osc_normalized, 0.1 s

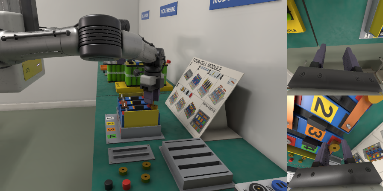R 569 -114 882, 0 0 -100, 72 69 0, 33. L 460 200 989, 0 0 -100, -20 -98 0, 46. Base. Camera 413 -902 1164, 15 94 -32, 99 -15 2

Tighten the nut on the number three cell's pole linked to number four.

[0.000, 0.000, 0.000, 0.000, 0.000, 0.000, 0.65, 0.000, 0.000, 0.000, 0.000, 0.000, 0.000, 0.02, 0.000, 0.000, 0.000]
